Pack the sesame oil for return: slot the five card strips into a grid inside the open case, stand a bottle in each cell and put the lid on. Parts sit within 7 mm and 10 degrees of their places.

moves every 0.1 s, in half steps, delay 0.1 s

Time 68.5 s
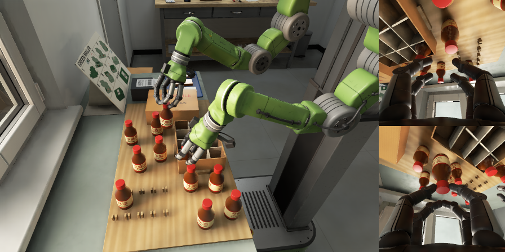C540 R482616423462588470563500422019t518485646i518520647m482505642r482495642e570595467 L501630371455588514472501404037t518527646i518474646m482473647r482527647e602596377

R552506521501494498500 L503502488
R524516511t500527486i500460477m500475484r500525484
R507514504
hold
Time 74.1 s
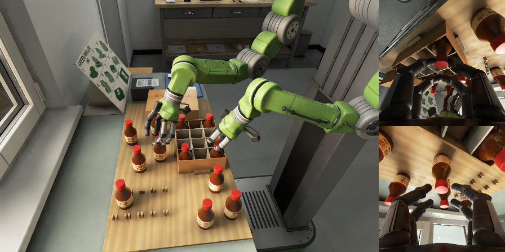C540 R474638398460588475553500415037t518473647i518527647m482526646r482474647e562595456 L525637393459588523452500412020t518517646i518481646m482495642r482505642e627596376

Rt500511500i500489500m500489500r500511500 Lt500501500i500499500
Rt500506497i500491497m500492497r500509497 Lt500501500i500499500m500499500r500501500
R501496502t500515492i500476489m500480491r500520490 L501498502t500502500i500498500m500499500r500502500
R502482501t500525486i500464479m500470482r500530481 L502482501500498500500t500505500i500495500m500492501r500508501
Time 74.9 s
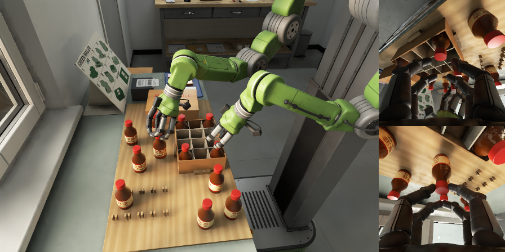C540 R474631398461588475554500416019t518483646i518518646m482505641r482496641e561594455 L525630391457588519460500408040t518528647i518472647m482481645r482520645e626595375

R556432529500490500500r500524485 L495504417500444500500r500504501
R578454539500490500500 L492518410500448500500
R589474544500490500500 L494518419498454499500m500499500
R593486547501492498500 L496514441498466499500
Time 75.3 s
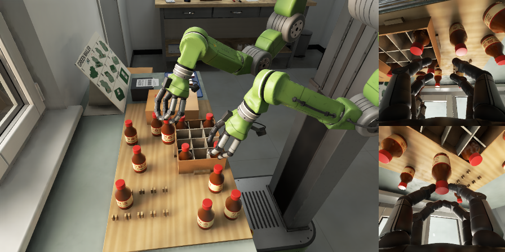C540 R484618403462588472559500420019t518483646i518518646m482506642r482496642e567593460 L523629375453588502498501400039t518527647i518472647m482474646r482526646e627595378

R591488545501492498500 L498510464498480499500
R583492543502492499500 L501506482498490501500
R573498535502492499500
R548510522
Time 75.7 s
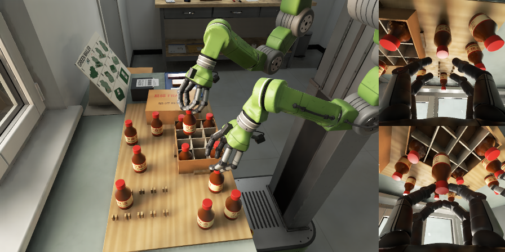C540 R503615412463588470564500423019t518483646i518518646m482506642r482496642e582596469 L523631366453588493516501401039t518527647i518472647m482474646r482527647e626596380

R522518510
R505514504
hold
hold
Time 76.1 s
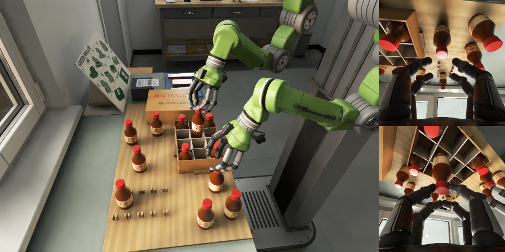C540 R509618415465588469566500425019t518483646i518518646m482506642r482496642e588597473 L523631365453588493516500401039t518527647i518472647m482474646r482527647e626596380

hold
R501512502 L499512502
R499530502 L499524502
R499552502 L499528502
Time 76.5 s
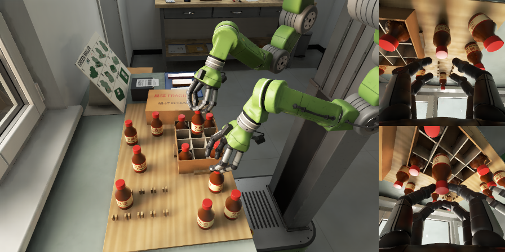C540 R509619415465588470566500425019t518483646i518518646m482506642r482496642e588597473 L523633366453588493516500401039t518527647i518472647m482474646r482527647e626596380

R499564502 L502524501
R502562501 L502514501
R504550501 L502504501
R504536501
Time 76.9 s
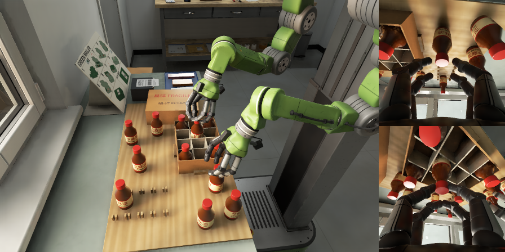C540 R508632415465589470566500425019t518483646i518518646m482506642r482496642e591600475 L522637366453588493516500401039t518527647i518472647m482474646r482527647e627597380

R504522501
R502510501
hold
hold
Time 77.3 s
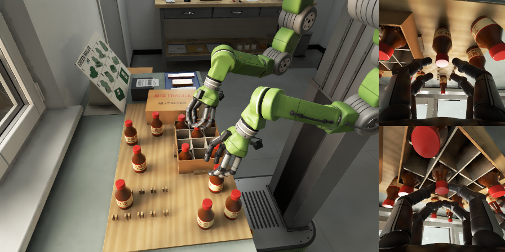C540 R509637415465588470566500425019t518483646i518518646m482506642r482496642e593601476 L522637366453588493516500401039t518527647i518472647m482474646r482527647e627597380

R502502501t500521491i500469485m500481490r500518490 Lt500497500i500503500m500502500r500497500
Rt500507497i500489496m500493497r500507497 L500502500t500491500i500509500m500508500r500492500
Rt500499500i500501500m500501500r500499500 Lt500488500i500512500m500511500r500488500
Rt500499500i500501500 L502502501t500489500i500512500m500511500r500489500
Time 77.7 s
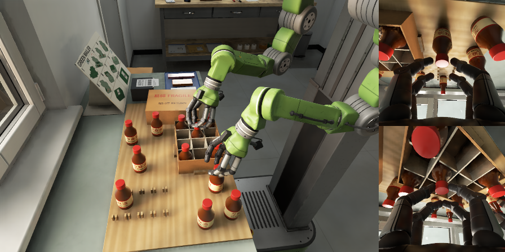C540 R509637415465588470566500425021t518482646i518519646m482506642r482495642e593601476 L522638366453588493516500401028t518522647i518477647m482478646r482522647e627597380

Rt500499500i500502500m500501500r500499500 Lt500494498i500509497m500508498r500491497
R500496500t500498500i500502500m500502500r500498500 L500498500t500484492i500524489m500519491r500480490
R500478500t500495500i500505500m500508501r500492501 L500484500t500475486i500536479m500530482r500470482
R495458503t500491500i500507500m500514503r500485503 L499466502500502500500t500473485i500537478m500527483r500474483
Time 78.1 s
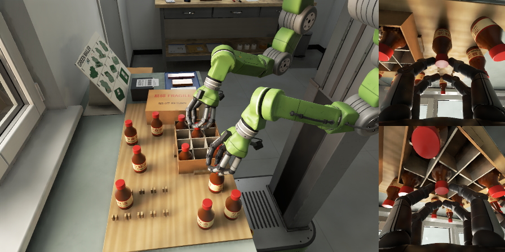C540 R509637415465589470566500425026t518479646i518522646m482509643r482493642e593601476 L523638366453588493516500401021t518518647i518481647m482493642r482506642e627597380

R473448513499504502500t500494500i500505500m500515503r500484503 L498444506500510500500t500471485i500540477m500525485r500476486
R445450526500508500500t500498500i500502500m500511503r500488503 L497428512500516500500t500472486
R419474535500510500500m500507501r500493501 L487422532500520500500m500524486
R403500541500510500500r500496501 L474430553500524500500
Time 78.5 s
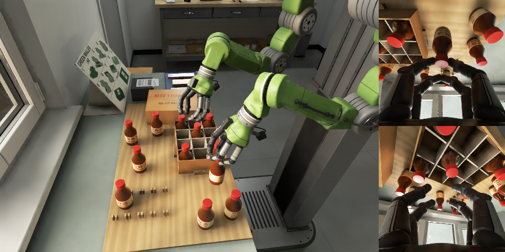C540 R500627419463588471563500422038t518473646i518527647m482524646r482476646e588599473 L522625367453588496508500400019t518517646i518481646m482494642r482504641e624596380

R398514546500508500500m500502500 L465450571500524500500
R398516546500508500500 L462468581500522500500
R404514543499508502500 L465482579500520500500
R416512538499508502500r500499500 L470492568502518501500
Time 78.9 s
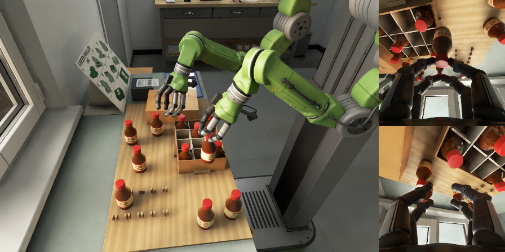C540 R479630428462588472558499419038t518473646i518527647m482526646r482474646e574598469 L514616383453588504491499400019t518517646i518481646m482494642r482504641e614595376

R440506529501506502500 L483506543
R466504517 L497514518502504501500
R488502507 L503510505
R498498501500502500500
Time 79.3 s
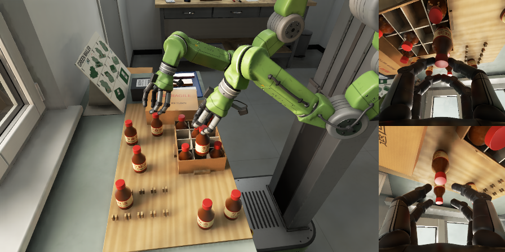C540 R467631434461588474556500417038t518473646i518527647m482526646r482473646e564596468 L511618391453588507485500401019t518517646i518481646m482494642r482504641e609596375

R502498501 L502500499
hold
R502502501 L500502500
R502512501 L500514500
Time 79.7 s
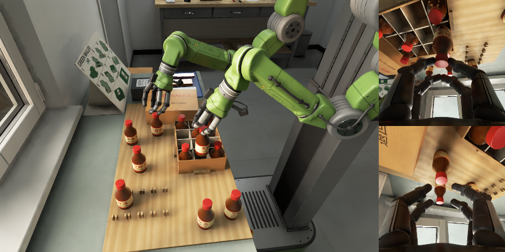C540 R467631434461588474555500416038t518473646i518527647m482526646r482473646e563596468 L511618390453588508485500401019t518517646i518481646m482494642r482504641e609597375

R502524501 L500530500
R502528501 L502550501
R502522501 L502562499
R502512501 L502558501
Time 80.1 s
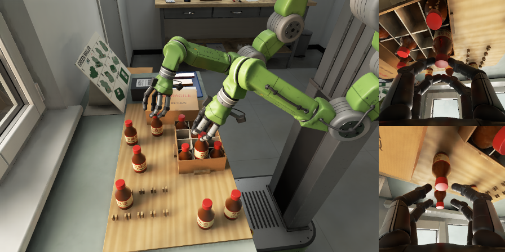C540 R467637434461589474555500416038t518473646i518527647m482526646r482473646e564597468 L511627391453588508485500401019t518517646i518481646m482494642r482504641e611598375

L502546501
L504534501
L504522499
L504510501
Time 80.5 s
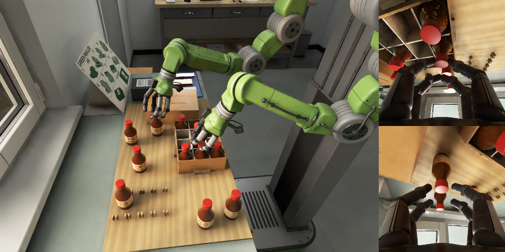C540 R467637434461588474555500416038t518473646i518527647m482526646r482473646e565597468 L511636390453588508485500401019t518517646i518481646m482494642r482504641e614600375

L502502501
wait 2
R502500501t500505500i500495500m500495500r500505500 Lt500485495i500522491m500513494r500487494
R502502501t500511500i500489500m500490500r500511500 Lt500499500i500501500m500501500r500499500
R502502501t500512500i500488500m500489500r500512500 Lt500501500i500499500m500499500r500501500
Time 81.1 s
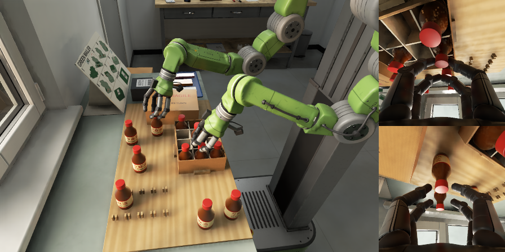C540 R467638434461588474555500416036t518474646i518526647m482526646r482474646e565597468 L511637390453588508485500401020t518517646i518481646m482494642r482504642e614600375

Rt500502500i500498500m500499500r500502500 Lt500501499i500498500m500499499r500501499
Rt500507497i500488495m500491496r500510496 Lt500501499m500499499r500501499
R502496501t500517491i500473487m500477489r500522488 L502498501t500502500i500498500m500498500r500502500
R502480501500498500500t500527486i500462478m500465480r500534480 L502480501t500508500i500493500m500487502r500514503
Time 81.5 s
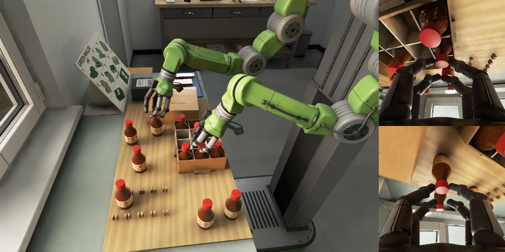C540 R467638434461588474555500416023t518481647i518520647m482517645r482483646e565598468 L511637390453588508485500401025t518520646i518479647m482492642r482506642e614600375

R502458499499496502500i500464479m500474485r500525485 L501460496t500509500m500485503r500517504
R505430497499492502500t500527486i500461478m500477487r500523487 L501446473500502500500t500505500i500496499m500486503r500515503
R512408493500486500500e490492499 L503444445500504500500i500499500m500491502r500509502e490484512
R528400483501482498500t500527487 L505468418t500499500r500505501
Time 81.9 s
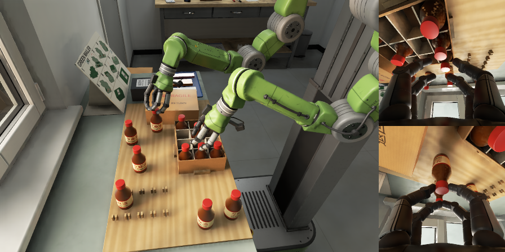C540 R467630434461588473558500418019t518483646i518518646m482505641r482495640e564596468 L511630388453588508484500401039t518528646i518473647m482478645r482521645e613599375

R542404470501480498500 L506496400498502499500m500497501r500503501
R563422456501480498500 L506512391498502499500
R576440445500480500500 L506514391498502499500
R586464439501478498500 L507512390498502499500r500501500
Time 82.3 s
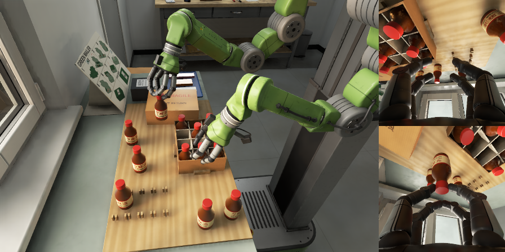C540 R475611428465588468568500427019t518483646i518518646m482505641r482495641e562593467 L511627369453588509482501402038t518528646i518473647m482473646r482526646e612597379

R588486440501478498500 L506512391498502499500
R572524452501484498500 L504512399498502499500
R549556466 L504510412498502499500
R526558482 L504506437
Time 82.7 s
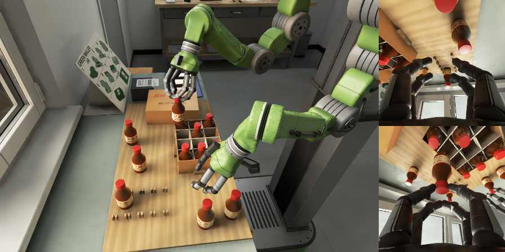C540 R492609416470588464577501436019t519483646i518518646m482505641r482495641e570594466 L512630346454588510479501402038t518528646i518473647m482473647r482527646e604598378

R512540495498498499500 L502504463498500499500
R506518502 L502502484
hold
hold
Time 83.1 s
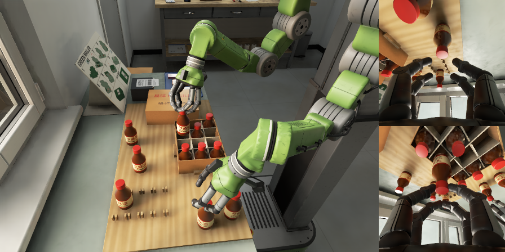C540 R495618413471588463578500438019t519483646i518518646m482505641r482495641e575598467 L512632336454588511479501402038t518528646i518473647m482473647r482527646e600598375

hold
R499512502 L501512502
R497530503e512494508 L499526502e502516501
R499552502e520496510 L499528502e500522500
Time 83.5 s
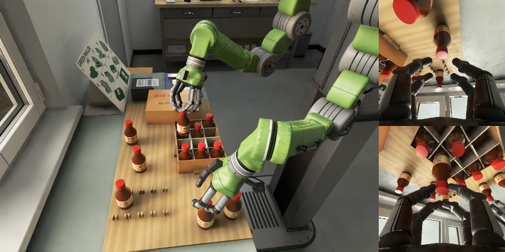C540 R495619413471588463578500438019t519483646i518518646m482505641r482495641e576598467 L512632336454588510479500402038t518528646i518473647m482473647r482527646e600598375

R503564503e513498506 L501522502e500522500
R504562501e511502505 L503512503e500514500
R503548503
R503534503
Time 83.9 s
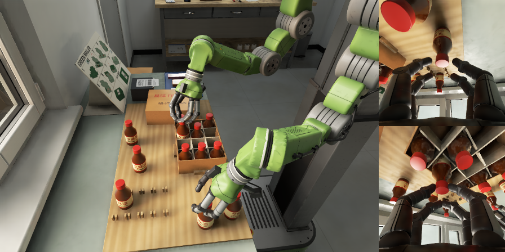C540 R495632413472589464578499438019t519483646i518518646m482505641r482495641e579598469 L512638336454588510479500402038t518527646i518473647m482473647r482527646e600602375

R503524503
R502510501
R502502501
hold
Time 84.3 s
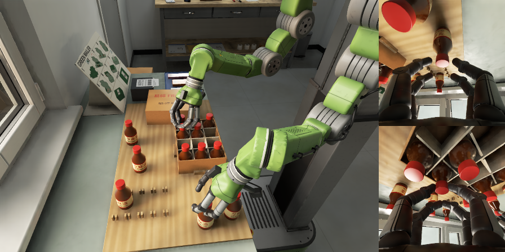C540 R495637414471588463578500438019t519483646i518518646m482505641r482495641e581599470 L512638336454588510479500402038t518527646i518473647m482473647r482527646e600602375

hold
Rt500514494i500479492m500488494r500512494 L500500500t500495500i500506500m500505500r500495500
Rt501500500i500499500m500499500r500501500 L500502500t500490500i500512500m500511500r500489500
Rt500499500i500501500m500501500r500499500 Lt500489500i500513500m500512500r500488500
Rt500499500i500501500m500501500r500499500 Lt500490500i500506500m500507500r500493500
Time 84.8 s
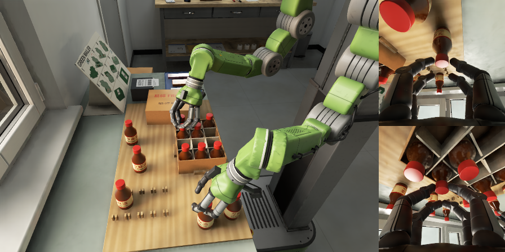C540 R495637414471588463578500438022t519482646i518520646m482506642r482494642e581599470 L512638336454588510479500402025t518521646i518480647m482480647r482520647e600602375

Rt500498500i500501500m500501500r500499500 Lt500501500i500501499m500505500r500495500
R502496501t500498500i500502500m500502500r500498500 L503496503t500494497i500512495m500507497r500493497
R500480500500502500500t500492500i500508500m500513502r500487502 L503482503500502500500t500484493i500528488m500521490r500479490
R495462495500504500500m500516503r500484503 L502464507500504500500t500473487i500539479m500532481r500468481
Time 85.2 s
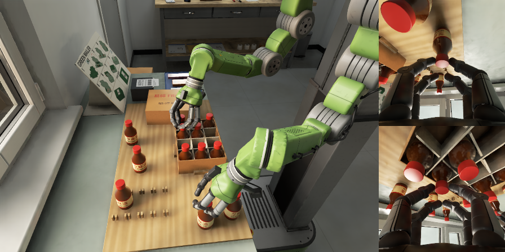C540 R495637414471588463578500438027t519479646i518522646m482509642r482492642e581599470 L512638336454588510479500402022t518520647i518481647m482488645r482512645e600602375

R470462475500512500500t500496500i500504500m500515503r500485503 L505448526500508500500t500471485i500540477m500528482r500472482
R440474454500518500500t500499500m500509502r500491502 L510440553500514500500t500470485i500540477
R419488441500520500500i500499500r500495501 L513442577500516500500r500475484
R412498435499522502500m500503501r500497501 L515448592500518500500
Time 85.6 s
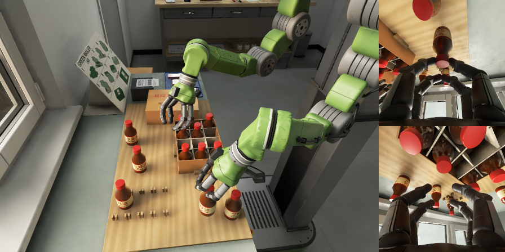C540 R486631407468589466572500430038t519473646i518528646m482525646r482476645e573596465 L514627344455588513472500404020t518519646i518483647m482495642r482505642e600601376

R411500433499522502500r500498501 L518450599502518501500
R413500433499522502500 L518450599502518501500
R418500439499520502500 L518450599502518499500
R428500446499518502500 L518450599502518499500
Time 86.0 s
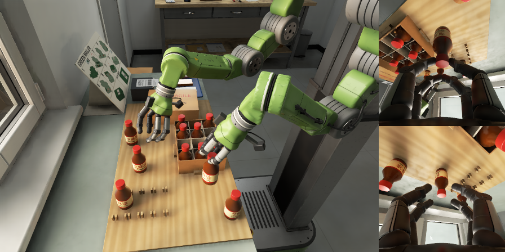C540 R467631393463589472560500420038t519473646i518527646m482527646r482473646e556590453 L517617364457588518460499408020t518518646i518483647m482495642r482505642e606599379

R447498460499514502500 L518450599502518501500
R467498476499508502500 L517450601502518501500
R486498490e488488490 L519452601502520501500e488494490
R498498499498502501500 L519460601500520500500
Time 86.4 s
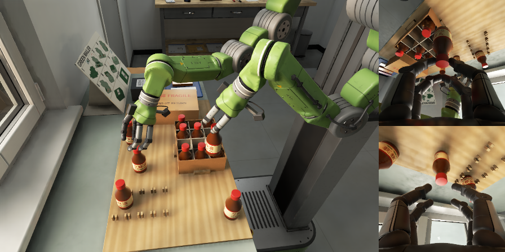C540 R456631385461589476553500415038t519473646i518527646m482527646r482473646e545582444 L520606385459588524449500414020t518518646i518483647m482495642r482505642e608596378

L519488601500520500500
L517520594502518499500
L511552563502512499500
L507570533
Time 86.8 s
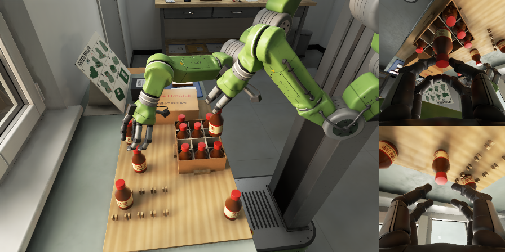C540 R456631385460588475552500415038t519473646i518527646m482527646r482473646e545582444 L524607405463588529438500421020t518518646i518483647m482495642r482505642e607597376

L504560514
L503538505
L502518501
hold
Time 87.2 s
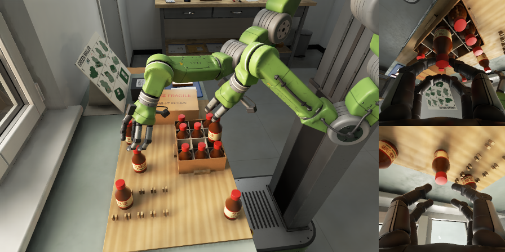C540 R456631385460588475553500415038t519473646i518527646m482527646r482473646e545582444 L524618407464588530437500422020t518518646i518483647m482495642r482505642e612601374

hold
hold
hold
R501512502 L503514503
R501524502 L503532505
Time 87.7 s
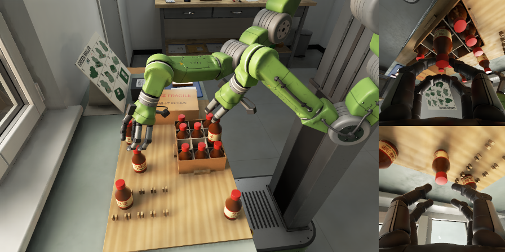C540 R456632385460588475553500415038t519473646i518527646m482527646r482473646e545582444 L524618407463588530437500422020t518518646i518483647m482495642r482505642e612601374

R501528502 L501552504
R501524502 L501564502
L504560501
R502502501 L504546501
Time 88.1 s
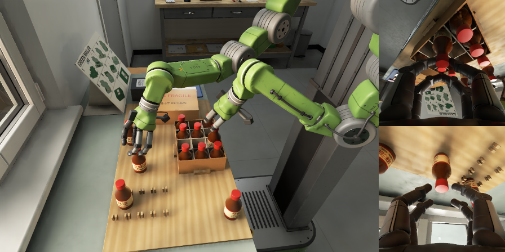C540 R456638385460589475552500415038t519473646i518527646m482527646r482473646e545583444 L524630407464588530437501422020t518518646i518483647m482495642r482505642e616602373

L502532501
L502522501
L502510501
hold
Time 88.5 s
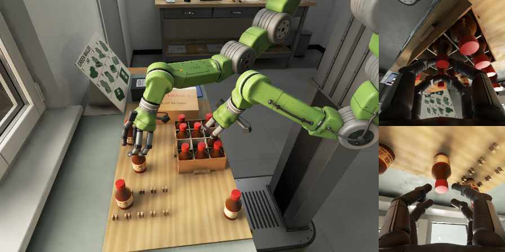C540 R456638385460588475553500415038t519473646i518527646m482527646r482473646e545583444 L524637407464588530437500422020t518518646i518483647m482495642r482505642e619603373

hold
hold
hold
R501498502
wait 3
Rt500505500i500495500m500495500r500505500 L501500502t500485494i500522491m500514493r500486493
R501500502t500510500i500489500m500489500r500511500 Lt500499500i500501500m500501500r500499500
Rt500511500i500489500m500488500r500512500 Lt500501500i500499500m500499500r500501500
R501502502t500502500i500498500m500498500r500502500 Lt500501500i500499500m500499500r500501500
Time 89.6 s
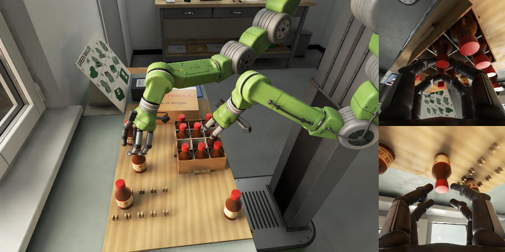C540 R456638385460588475553500415029t519478646i518523646m482523647r482477647e545583444 L524637407463588530437500422021t518519646i518482647m482494643r482506643e619603373

R501500502t500506498i500488496m500490496r500510496 Lt500502499i500499499m500499499r500501499
R502496501t500517492i500473487m500477488r500523488 L501498502t500502500i500498500m500498500r500502500
R502480501t500526486i500462478m500465479r500535479 L502480501t500509500i500491500m500486502r500514502
R503460503i500464480m500475485r500525485 L499458498500496500500t500508500i500493500m500484503r500516503
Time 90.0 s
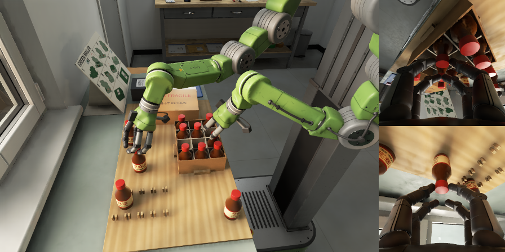C540 R456638385460588475552500415021t519481646i518519646m482509643r482491643e545583444 L524637407464588530437500422026t518522646i518480647m482492643r482508642e619603373

R510434509t499528486i500462479m500477486r500523486 L480444484500488500500t500504500m500485503r500515503
R520416518t499524489i500465482m500480490r500520490 L455444468499482502500t500499500m500491502r500509502
R537412531t500527487i500462479m500477487r500523487 L433466452499480502500r500505501
R553420546e530516525 L420492440500480500500e462502510
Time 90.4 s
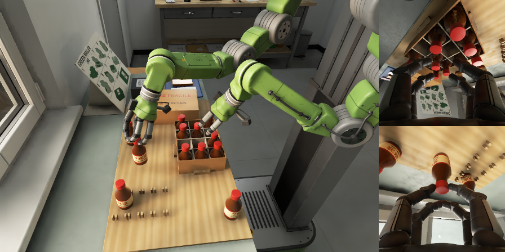C540 R458626387460588475553500415019t518483645i518518646m482505641r482495641e546583445 L519627404461588527443500418039t518528646i518473647m482476646r482524646e613603375

R566438559 L415504434498482499500e427498508
R575450565 L413506433498482499500m500499500e418502504
R580462569 L411508433498480499500
R580462571 L413506433498480499500
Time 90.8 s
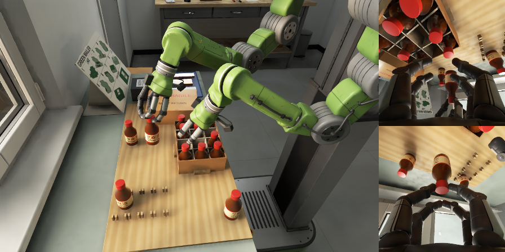C540 R471612398460588475553500415019t519483645i518518646m482505641r482495641e556588452 L501627390458588522455501411038t518527646i518473647m482474646r482526646e598603377

R580462571 L413506433498480501500
R582462571 L413506433499480502500
R582466569 L415506434499482502500
R582476569 L415508434498482501500
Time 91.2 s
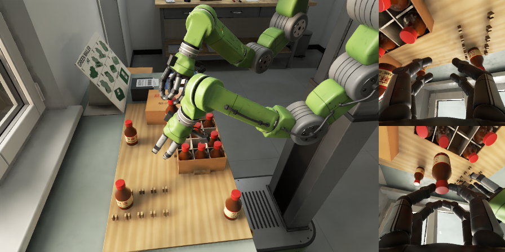C540 R488604413459588474553500415019t519483645i518518646m482505641r482495641e569591462 L481628375456588516468501405038t518527646i518473647m482473646r482526646e581601374

R576502568 L413508433498480501500
R570532560 L414506436499480502500
R549562541502502499500 L420506440499482502500
R527576522 L429506444498484501500
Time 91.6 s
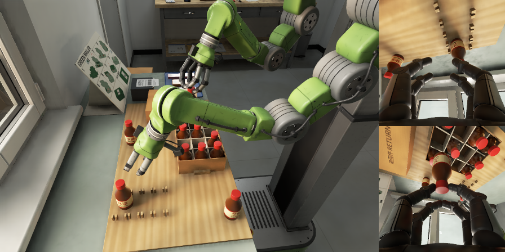C540 R503604426460588475553500415019t519483645i518519646m482505641r482495641e584594472 L463630361454588510481501402038t518527646i518473647m482473646r482526646e564595369

R512564510 L447504460498488501500
R505540504 L467502476499492502500
R504518501 L488500490
hold
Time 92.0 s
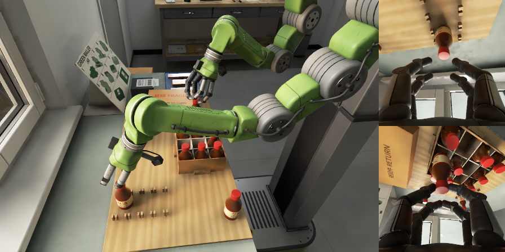C540 R506617429460588476552500414019t519483645i518519646m482505641r482495641e593598476 L450631352454588505490501401038t518527646i518473647m482473646r482526646e554590365

L504498501
hold
R501500502 L501502502
R501514502 L499514502
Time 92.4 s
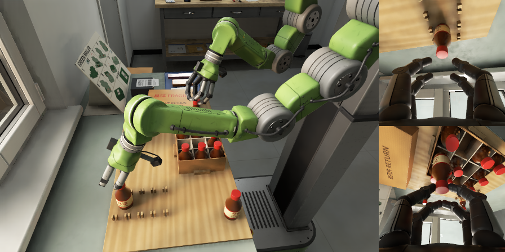C540 R507618429460588476552500414019t519483645i518519646m482505641r482495641e593598476 L450631351453588505490500401038t518527646i518473647m482473646r482526646e554589365

R503530503 L499524502
R503550503 L501526502
R501564502 L502522501
R504560501 L504512501
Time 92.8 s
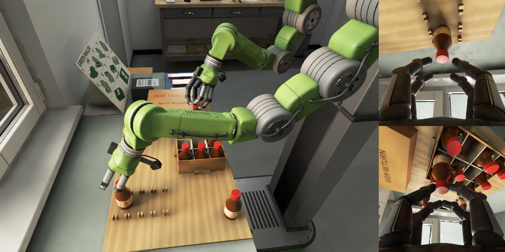C540 R507624430460588476552500414019t519483645i518519646m482505641r482495641e595599477 L450636352453588505490501400038t518527646i518473647m482473646r482526646e554590366

R504546501 L502502501
R504534501
R502522501
R502510501
